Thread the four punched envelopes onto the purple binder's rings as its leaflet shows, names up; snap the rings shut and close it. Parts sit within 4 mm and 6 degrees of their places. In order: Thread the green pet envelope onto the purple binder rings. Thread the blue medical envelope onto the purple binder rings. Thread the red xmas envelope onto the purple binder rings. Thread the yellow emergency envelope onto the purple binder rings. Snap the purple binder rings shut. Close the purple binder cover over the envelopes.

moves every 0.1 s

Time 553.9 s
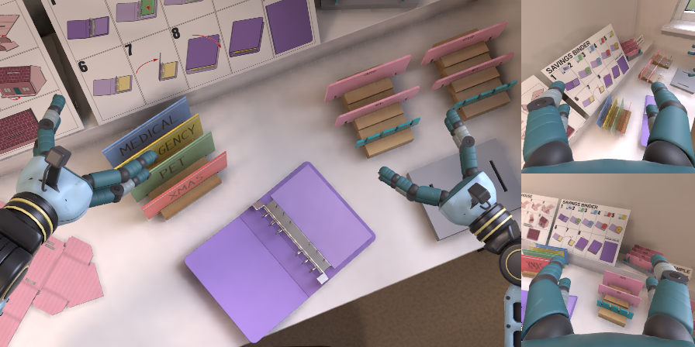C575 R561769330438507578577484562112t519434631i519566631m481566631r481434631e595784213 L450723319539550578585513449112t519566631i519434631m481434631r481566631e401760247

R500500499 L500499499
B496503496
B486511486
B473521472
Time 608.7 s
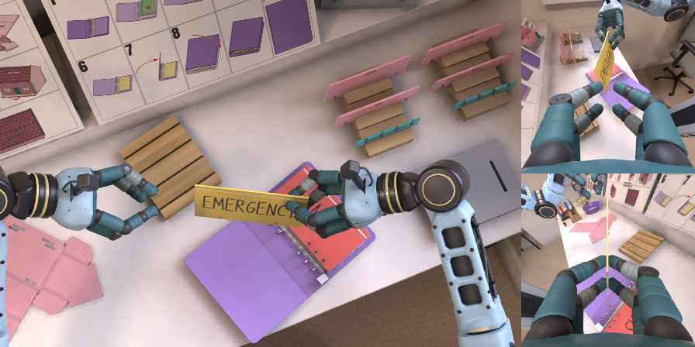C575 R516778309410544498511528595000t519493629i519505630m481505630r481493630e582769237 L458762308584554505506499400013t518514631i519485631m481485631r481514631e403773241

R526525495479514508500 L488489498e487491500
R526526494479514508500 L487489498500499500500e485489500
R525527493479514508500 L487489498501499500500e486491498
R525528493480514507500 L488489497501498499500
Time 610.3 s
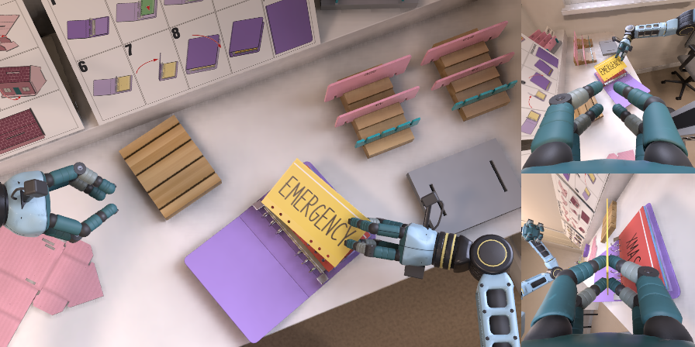C575 R541809305406523525530591529000t519493629i519505630m481505630r481493630e587779217 L446752306585552514514503401013t518514631i519485631m481485631r481514631e396770237

R501503499 L499498499
hold
hold
hold
R500500498501501499500
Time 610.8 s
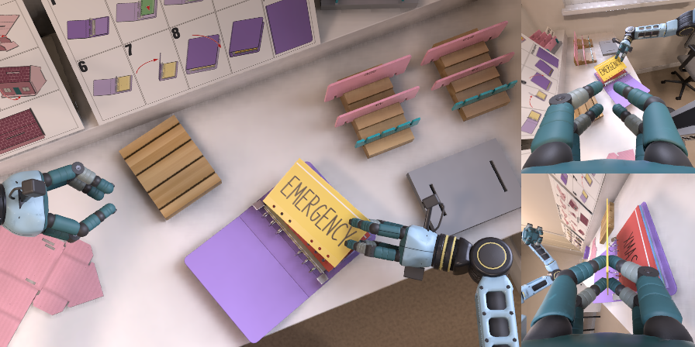C575 R541811305406523526530592525000t519493629i519505630m481505630r481493630e587779217 L445752306585551514514503401013t518514631i519485631m481485631r481514631e396770237

R500501497502502499500
R500502496503503499500
R500502496503504499500
R499503495503504499500
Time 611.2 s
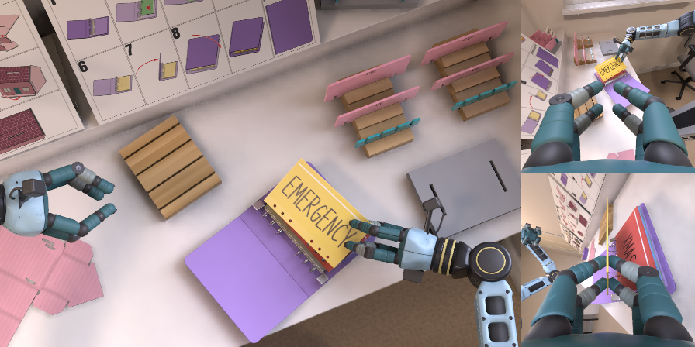C575 R541811305407523529531591527000t519493629i519505630m481505630r481493630e587780214 L445752306585551514514503401013t518514631i519485631m481485631r481514631e396770237

R499503496503504499500
R499503495503504499500
R499503496504504499500
R499503496504504499500
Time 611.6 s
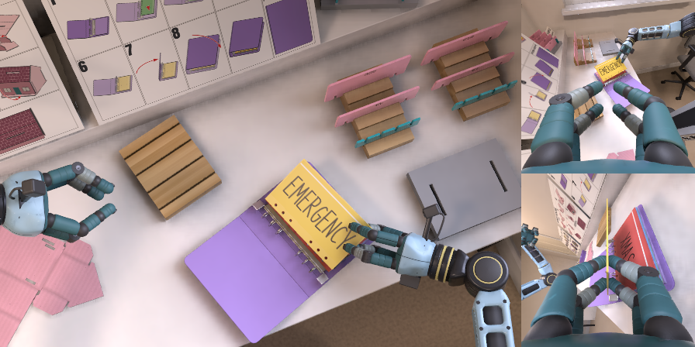C575 R541813304409524534534590528000t519493629i519505630m481505630r481493630e587781211 L445752306585551514514503401013t518514631i519485631m481485631r481514631e396770237

R499503496503504498500
R499504497503503498500
R499504497
R499504498503500498500
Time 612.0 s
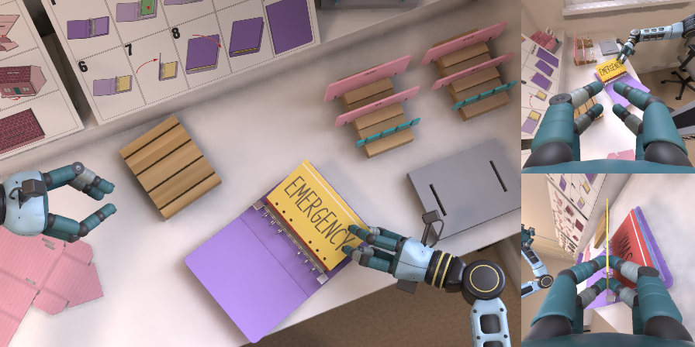C575 R541814303411524538537588530000t519493629i519505630m481505630r481493630e587782208 L445752306585551514514503401013t518514631i519485631m481485631r481514631e396770237

R499504498502500498500
R499503498502500497500
R499502498502500497500
R499501498503500497500
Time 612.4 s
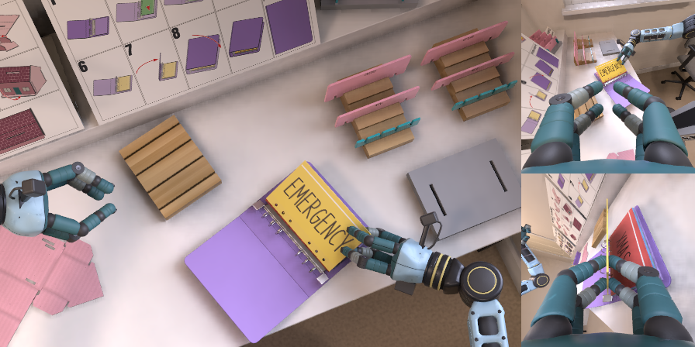C575 R540815303411526539539587532000t519493629i519505630m481505630r481493630e586782207 L445752306585551514514503401013t518514631i519485631m481485631r481514631e396770237

R499500498503500497500
R499500498503500497500
R499500498503500497500
hold
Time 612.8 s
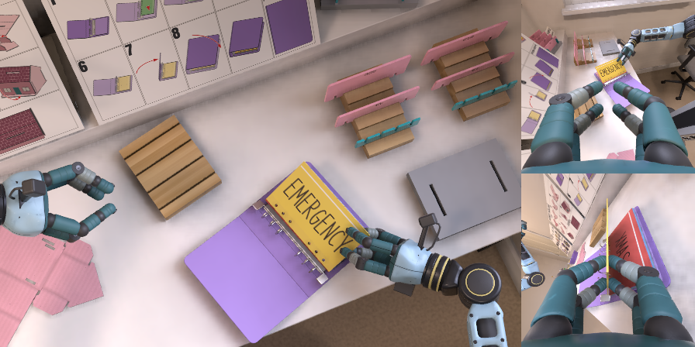C575 R540815302412527539542584534000t519493629i519505630m481505630r481493630e587782206 L445752306585551514514503401013t518514631i519485631m481485631r481514631e396770237

hold
hold
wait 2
Rt500511494i500482490m500483490r500518490
Rt499500500i500501500m500499500r500499500
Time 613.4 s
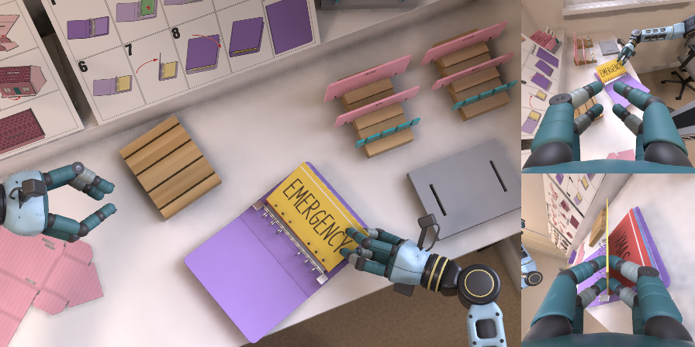C575 R540815302413528540542583535000t519493629i519505630m481505630r481493630e587782206 L445752306585551514514503401013t518514631i519485631m481485631r481514631e396770237

Rt500498500i500502500m500502500r500498500
Rt500496500i500504500m500504500r500496500
Rt500496500i500503500m500504500r500497500
hold
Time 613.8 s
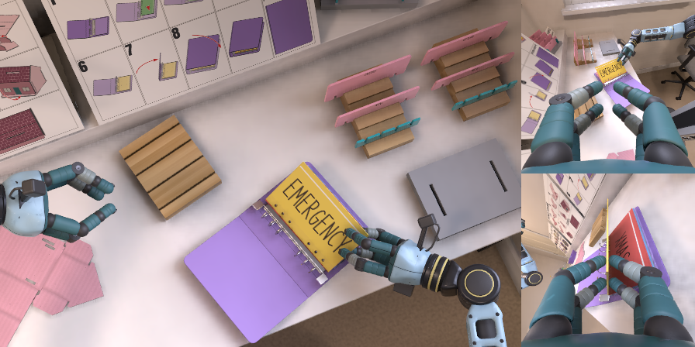C575 R540815302412528540542583535003t518489630i519509631m481509630r481490630e587782206 L445752306585551514514503401013t518514631i519485631m481485631r481514631e396770237

Rt500499500m500502500
Rt500501500
R505497497
R514494492
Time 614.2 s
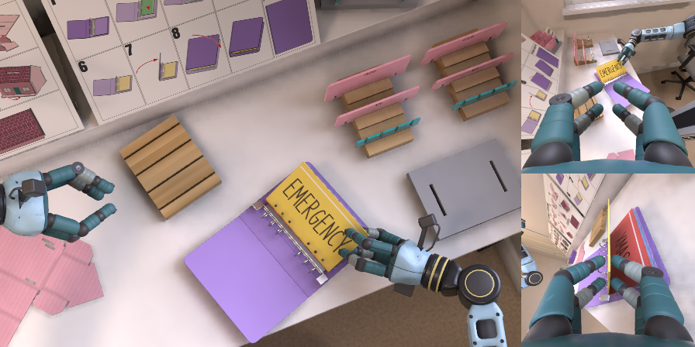C575 R540815302412528540542583535005t518489630i519510631m481511630r481488630e587782206 L445752306585551514514503401013t518514631i519485631m481485631r481514631e396770237

R523490488501500498500
R529488485503500495500
R526486485506499491500
R518487486509498487500
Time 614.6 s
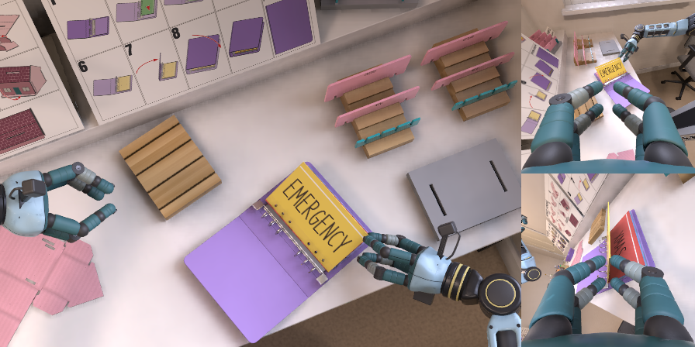C575 R547812299414531540546581537005t518489630i519510631m481511630r481488630e591780201 L445752306585551514514503401013t518514631i519485631m481485631r481514631e396770237

R509487487513497484500t500499500i500503500m500502500
R502487486515496483500t500498500m500503500r500498500
R496486485517494483500t500497501i500504500
R492486484517494483500m500502501r500498501
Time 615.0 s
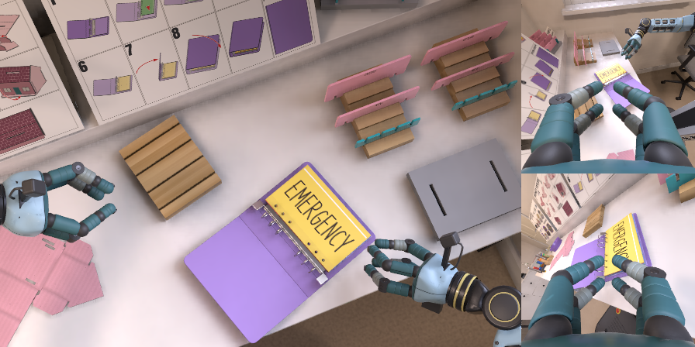C575 R549808294419540543558563551010t518487630i519513631m481513630r481487630e596777195 L445752306585551514514503401013t518514631i519485631m481485631r481514631e396770237

R488488485516494483500t500498501m500502501r500498501
R486491487514496481500
R484493490514497481500
R483494492515498480500
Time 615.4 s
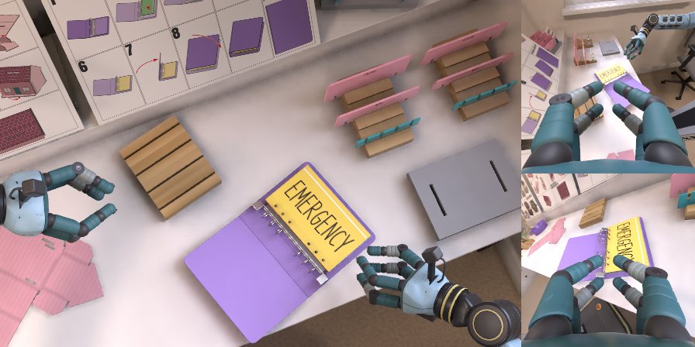C575 R545806291426549546567541562012t518486631i519514631m481515631r481486631e599775190 L445752306585551514514503401013t518514631i519485631m481485631r481514631e396770237

R482495492516498481500
R482496491516497482500
R481499491516495483500
R482502491516494482500
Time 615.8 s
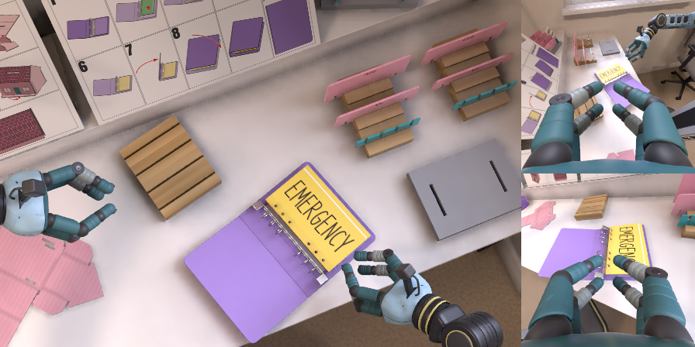C575 R540805288435554553570516570012t518486631i519514631m481515631r481486631e600774187 L445752306585551514514503401013t518514631i519485631m481485631r481514631e396770237

R483505493516494482500
R484507495515495482500
R486508497512497484500
R489507498510498487500
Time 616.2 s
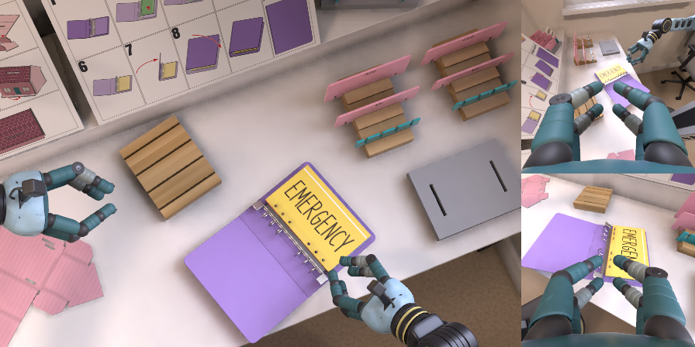C575 R535807287442557558567492574012t518486631i519514631m481515631r481486631e598775185 L445752306585552514514503401013t518514631i519485631m481485631r481514631e396770237

R493505499507499491500
hold
hold
hold
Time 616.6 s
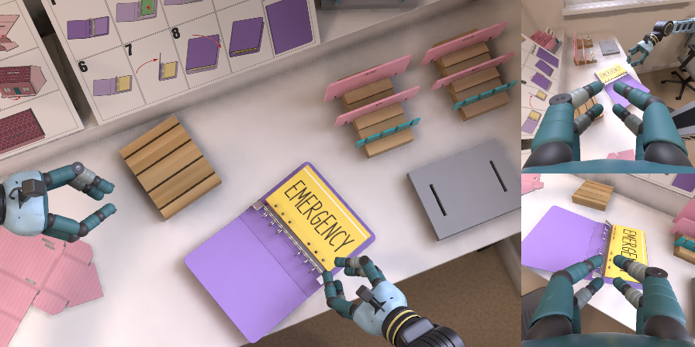C575 R534808287446558561566485574012t518486631i519514631m481515631r481486631e596776184 L445752306585552514514503401013t518514631i519485631m481485631r481514631e396770237

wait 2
R498502500t500488500i500512500m500512500r500488500
R496504502t500481500i500519500m500519500r500481500
R494506503
R494506503500501500500i500511500
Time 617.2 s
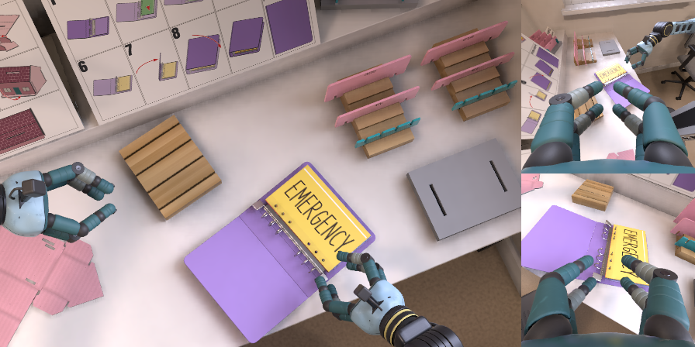C575 R533809288445558561566485574042t518470631i519529631m481529631r481471632e595777185 L445752306585552514514503401013t518514631i519485631m481485631r481514631e396770237

R494506503
R494506503
R493507503
R493507503
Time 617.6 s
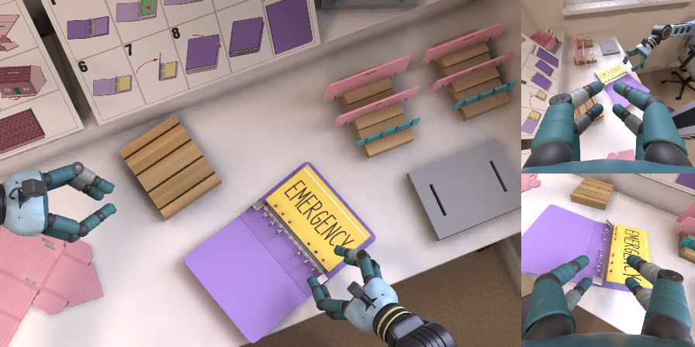C575 R531812289446558561566485573050t518467631i519533631m481533631r481467631e593779186 L445752306585552514514503401013t518514631i519485631m481485631r481514631e396770237

R493507503
R493507503
R495510503
R495514502
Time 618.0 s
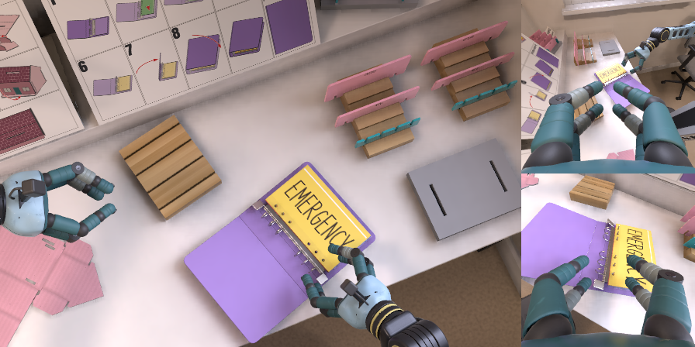C575 R529814290446558561566485573050t518467631i519533631m481534631r481467631e590780187 L445752306585552514514503401013t518514631i519485631m481485631r481514631e396770237

R497516501
R499517500
R500512499
hold
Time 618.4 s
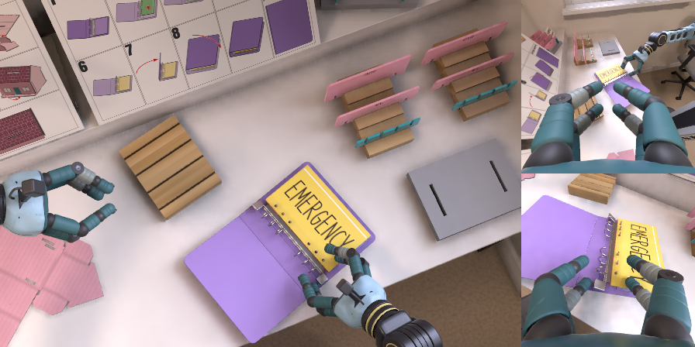C575 R528819291446558561566485573050t518467631i519533631m481534631r481467631e589781188 L445752306585551514514503401013t518514631i519485631m481485631r481514631e396770237

R500503499
hold
Rm500499500
hold
Rt500505500i500495500m500495500r500505500
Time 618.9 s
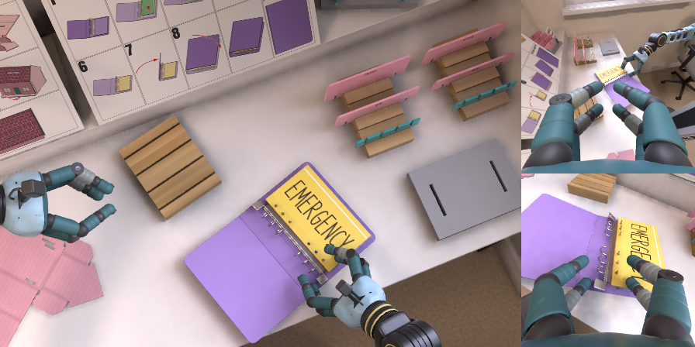C575 R528819291446558561566484573050t518467631i519533631m481534631r481466631e589781188 L445752306585551514514503401013t518514631i519485631m481485631r481514631e396769237

R501502500
R502502500498499501500t500505500i500495500r500505500
R503501501497498502500t500504500i500496500m500495500r500505500
R504501502495498503500m500495500
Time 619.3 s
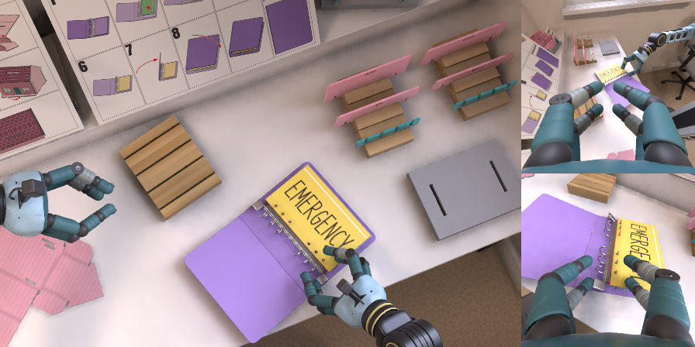C575 R528819291446558561566485574040t518472631i519528631m481532631r481471631e589781188 L445752306585551514514503401013t518514631i519485631m481485631r481514631e396769237

R505500503493497505500r500501500
R505500503492497507500t500502500i500496500r500505499
R504500502t500507498i500489497m500489498r500514496e510494512
R503501501t500512497i500482495m500482496r500522494
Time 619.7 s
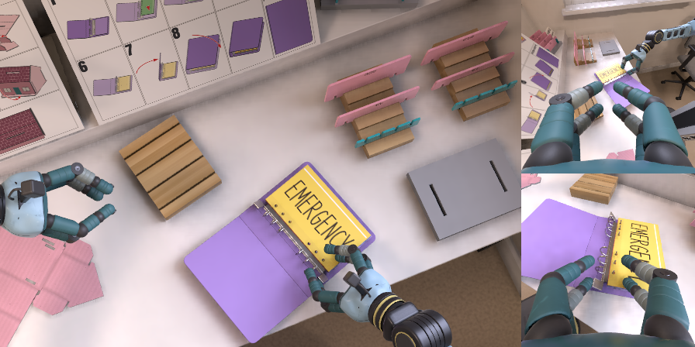C575 R529818292441558556565492576032t518476631i519524631m481529630r481472631e592780192 L445752306585551514514504401013t518514631i519485631m481485631r481514631e396769237

R502502500497499502500t500498500i500502500m500497501r500502500
hold
Rt500492502r500492502
Rm500503502
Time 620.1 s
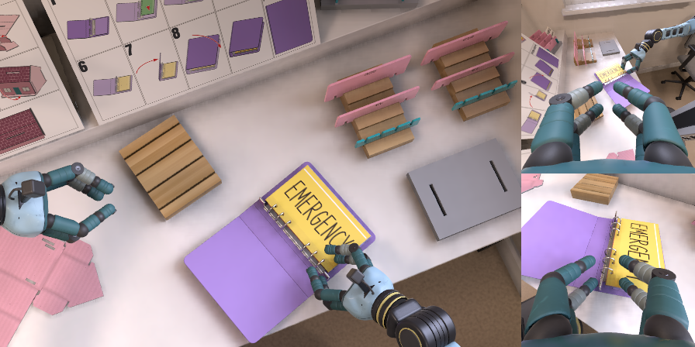C575 R530818292440559555564494577032t518475631i519523630m481524630r481476631e593779193 L445752306585551514514504401013t518514631i519485631m481485631r481514631e396769237

R500501499499500501500t500494501i500508501m500509502r500493501
R500491499t500492500i500509500m500513501r500492500
R498480496500500500500m500514501
R491470484506498498500m500512501
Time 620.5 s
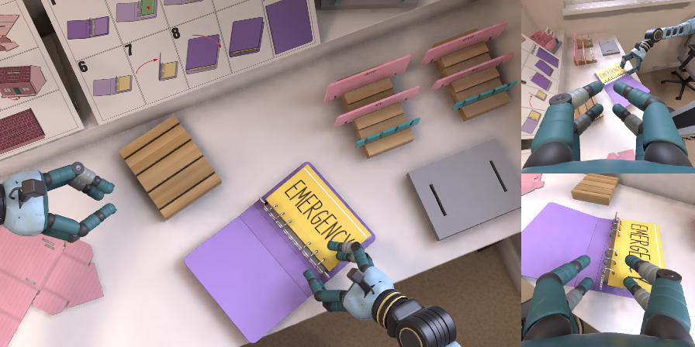C575 R529816292440559554564495577048t518468631i519532631m481533632r481468631e594779193 L445752306585551514514503401013t518514631i519485631m481485631r481514631e396769237

R481468468512497496500t500499500m500502500
R471476451516495495500m500498499
R464485441518495494500m500496499
R460495436518495493500
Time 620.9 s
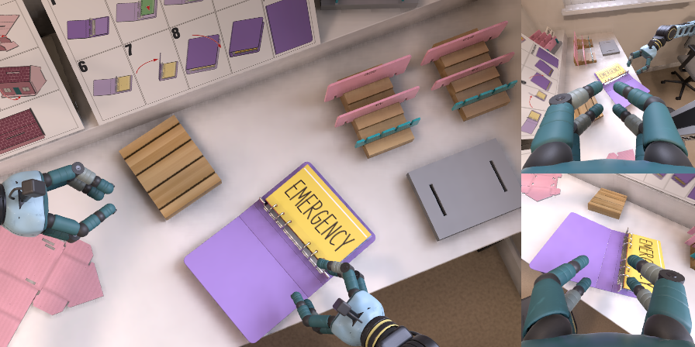C575 R523808281441554560561481577051t518466631i519534631m481535631r481466631e594777182 L445752306585551514514503401013t518514631i519485631m481485631r481514631e396769237

R459501437518495492500
R460510448515496492500
R463518462513497492500
R470525482508498494500
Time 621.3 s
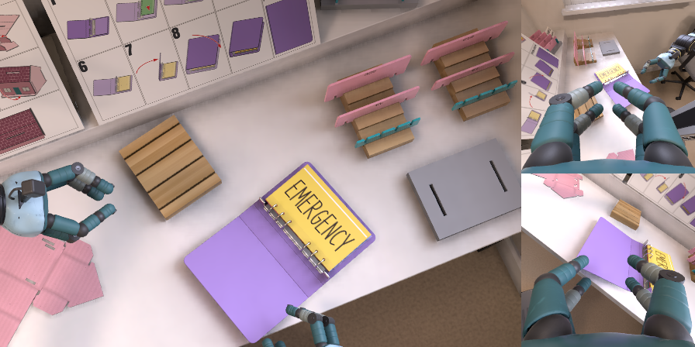C575 R510810264442548566555463575051t518467631i519534631m481534631r481466631e585776165 L445752306585551514514503401013t518514631i519485631m481485631r481514631e396769237

R477527498
R482521509
R485513514
R488502514
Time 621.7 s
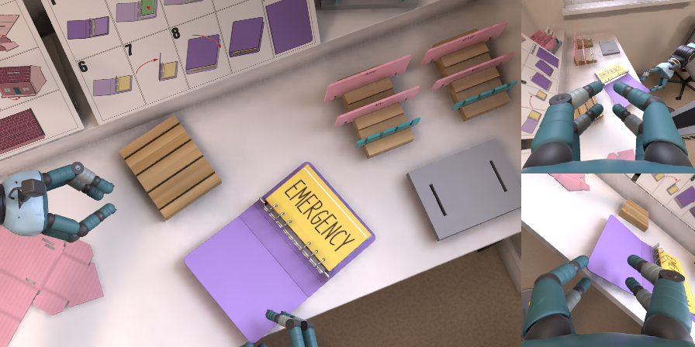C575 R504817265443548567553459574051t518467631i519534631m481534631r481466631e578779166 L445752306585552514514503401013t518514631i519485631m481485631r481514631e396769237

R490493513500500500500
R494482511
R498474510
R505462511r500501500
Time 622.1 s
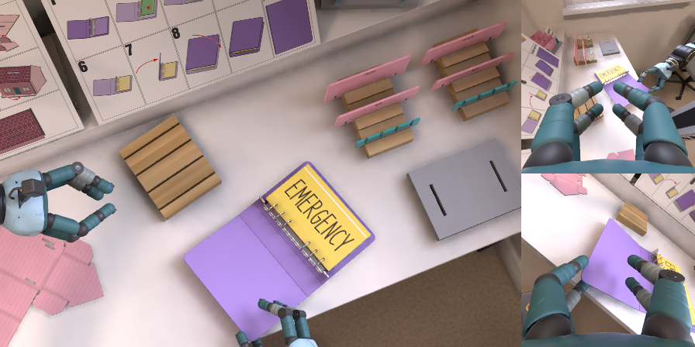C575 R501814269443548567553459574051t518467631i519534631m481534631r481466631e574782168 L445752306585551514514503401013t518514631i519485631m481485631r481514631e396769237

R512452513499501501500
R522446519497502504500
R531444524495505507500
R540449530493506510500
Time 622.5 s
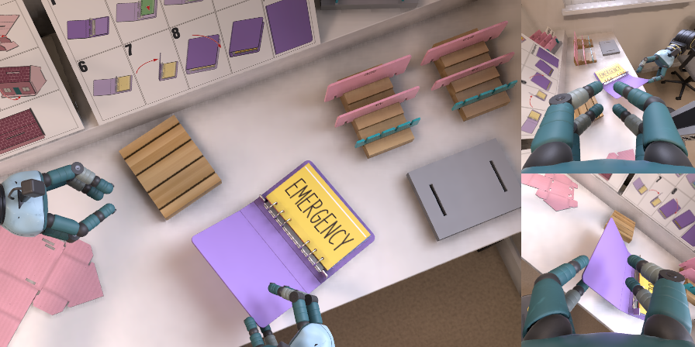C575 R506799274443548567556462574051t518467631i519534631m481534631r481466631e577783173 L445752306585551514514503401013t518514631i519485631m481485631r481514631e396769237

R546455534491508511500
R551464538491508511500
R551473539492507511500
R545482534494506508500
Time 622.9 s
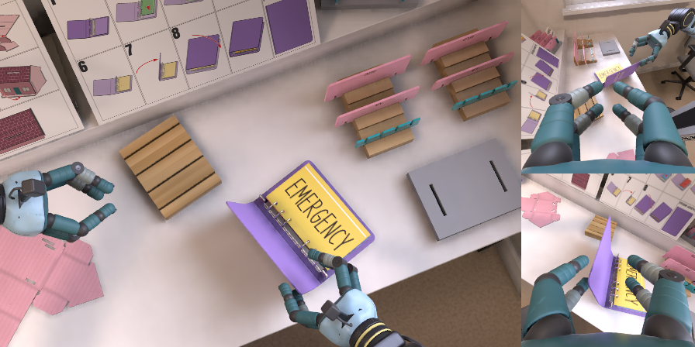C575 R520787286443548567565476572051t518467631i519534631m481534631r481466631e583783183 L445752306585551514514503401013t518514631i519485631m481485631r481514631e396769237

R538490529r500502500
R531495523
R528499521500501501500
R533506525r500501500
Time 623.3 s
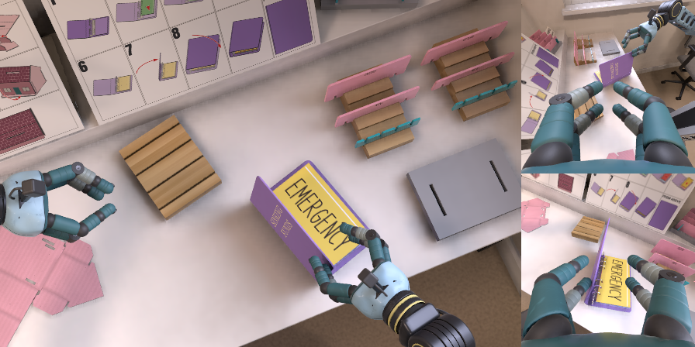C575 R531785294443548567568482571051t518467631i519534631m481534631r481467631e587782189 L445752306585551514514503401013t518514631i519485631m481485631r481514631e396769237

R539515531
R544527535r500499500
R544536535
R538541529
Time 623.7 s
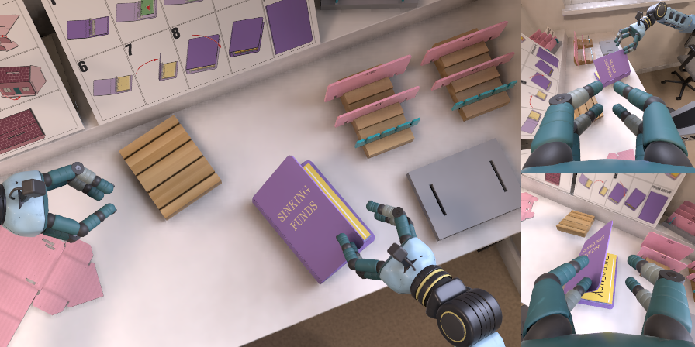C575 R543791305442547567568482571051t518467631i519534631m481534631r481467631e591780195 L445752306585552514514503401013t518514631i519485631m481485631r481514631e396769237

R529541522
R520537514
R513532509
R508526505
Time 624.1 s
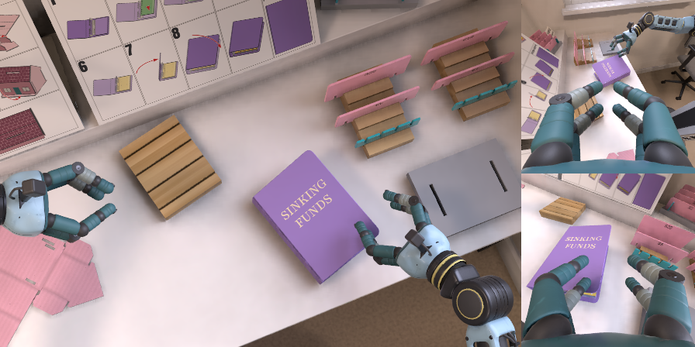C575 R550802310442547567568482571051t518467631i519534631m481534631r481466631e591780198 L445752306585552514514503401013t518514631i519485631m481485631r481514631e396769237

R506522503
R504518501
R503515500
hold
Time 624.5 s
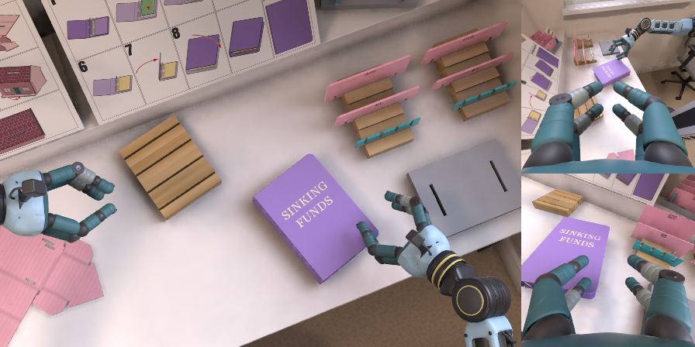C575 R552809312443547567568482571051t518467631i519534631m481534631r481466631e590781198 L445752306585552514514503401013t518514631i519485631m481485631r481514631e396769237

R500505499
hold
hold
hold
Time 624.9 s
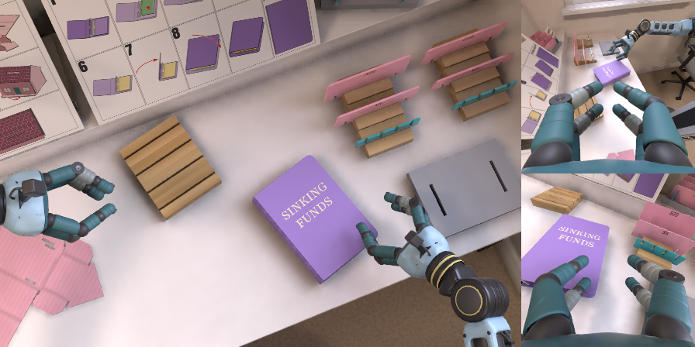C575 R552811312443547567568482571051t518467631i519534631m481534631r481466631e589781198 L445752306585552514514503401013t518514631i519485631m481485631r481514631e396769237

hold
hold
hold
R500499500
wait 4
R500489494t500488500i500512500m500512500r500488500 Lt500512500i500488500m500488500r500512500
